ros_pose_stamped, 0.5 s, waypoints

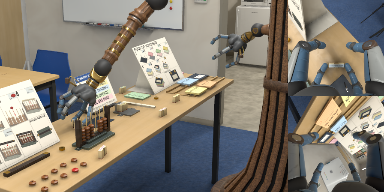R 481 -225 203, 80 11 -59, 57 14 81, 149, tips 0 -84 178, 84 0 179, 0 84 179, -84 0 179. L 583 851 56, 26 56 -79, 88 21 43, 97, tips 0 58 179, 58 0 179, 0 -58 179, -58 0 179. Base. Camera -1060 2062 772, 66 -69 -29, -72 -69 -1
right_pose: {position: {x: 0.4805, y: -0.2252, z: 0.2031}, orientation: {x: 0.565, y: 0.688, z: 0.333, w: 0.310}}
right_gripper: {position: 0.1486}
right_thumb: {thumb_x: 0.0000, thumb_y: -0.0841, thumb_z: 0.1784}
right_index: {index_x: 0.0842, index_y: 0.0000, index_z: 0.1793}
right_middle: {middle_x: 0.0000, middle_y: 0.0841, middle_z: 0.1793}
right_ring: {ring_x: -0.0841, ring_y: 0.0000, ring_z: 0.1793}
left_pose: {position: {x: 0.5832, y: 0.8508, z: 0.0565}, orientation: {x: -0.542, y: -0.775, z: -0.319, w: 0.058}}
left_gripper: {position: 0.0966}
left_thumb: {thumb_x: 0.0000, thumb_y: 0.0582, thumb_z: 0.1788}
left_index: {index_x: 0.0581, index_y: 0.0000, index_z: 0.1787}
left_middle: {middle_x: 0.0003, middle_y: -0.0580, middle_z: 0.1790}
left_ring: {ring_x: -0.0579, ring_y: 0.0002, ring_z: 0.1788}
base: {forward: 0.0000, left: 0.0000, turn_left: 0.000}

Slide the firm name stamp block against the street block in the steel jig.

right_pose: {position: {x: 0.4805, y: -0.2262, z: 0.2028}, orientation: {x: 0.566, y: 0.688, z: 0.334, w: 0.309}}
right_gripper: {position: 0.1494}
right_thumb: {thumb_x: 0.0000, thumb_y: -0.0842, thumb_z: 0.1784}
right_index: {index_x: 0.0848, index_y: 0.0000, index_z: 0.1793}
right_middle: {middle_x: 0.0000, middle_y: 0.0848, middle_z: 0.1793}
right_ring: {ring_x: -0.0848, ring_y: 0.0000, ring_z: 0.1793}
left_pose: {position: {x: 0.5838, y: 0.8510, z: 0.0568}, orientation: {x: -0.543, y: -0.774, z: -0.320, w: 0.057}}
left_gripper: {position: 0.0769}
left_thumb: {thumb_x: 0.0000, thumb_y: 0.0485, thumb_z: 0.1782}
left_index: {index_x: 0.0473, index_y: 0.0000, index_z: 0.1781}
left_middle: {middle_x: 0.0001, middle_y: -0.0463, middle_z: 0.1781}
left_ring: {ring_x: -0.0468, ring_y: 0.0000, ring_z: 0.1779}
base: {forward: 0.0004, left: -0.0001, turn_left: 0.000}
